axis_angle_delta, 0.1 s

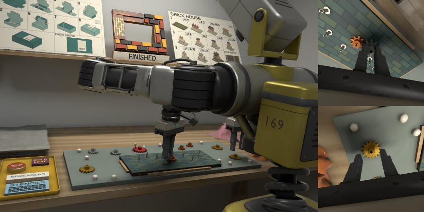R 355 -235 64, 0 0 -100, -2 100 0, 37. L 356 88 68, 0 0 -100, -42 91 0, 14. Base. Camera -444 549 404, 87 -45 -18, -44 -89 9

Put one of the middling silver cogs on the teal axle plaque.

right position: 0.0 0.0 0.0
left position: 0.0 -0.1 -0.1; rotation: -0.82 -0.48 -0.31 0.1; gripper: 0.0
base: 0.0 0.0 0.0
